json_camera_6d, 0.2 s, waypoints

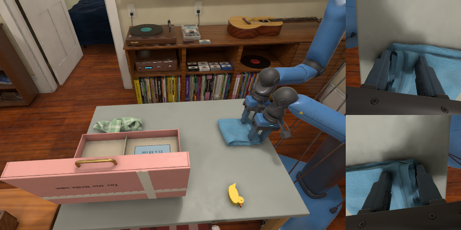R 347 27 904, -13 78 61, 99 6 13, 41. L 352 93 832, -14 68 72, -99 -6 -13, 42. Base. Camera 662, -2 -74 -68
{"right": {"position": [0.347, 0.027, 0.904], "rotation": [-0.064, -0.617, 0.784, 0.990, 0.060, 0.128], "gripper": 0.041}, "left": {"position": [0.352, 0.093, 0.832], "rotation": [0.047, 0.730, -0.682, -0.990, -0.060, -0.131], "gripper": 0.042}, "base": [0.000, 0.000, 0.000]}

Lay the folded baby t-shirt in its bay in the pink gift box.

{"right": {"position": [0.346, 0.032, 0.907], "rotation": [-0.064, -0.617, 0.785, 0.990, 0.062, 0.129], "gripper": 0.041}, "left": {"position": [0.351, 0.098, 0.837], "rotation": [0.048, 0.727, -0.685, -0.991, -0.051, -0.123], "gripper": 0.041}, "base": [0.000, 0.000, 0.000]}
